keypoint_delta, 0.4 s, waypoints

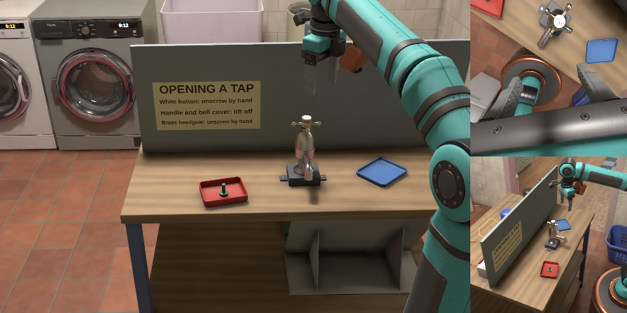R 193 485 1124, 0 100 0, 66 0 76, 80. Camera 1646, -1 52 86, 100 2 0

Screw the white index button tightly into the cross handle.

done
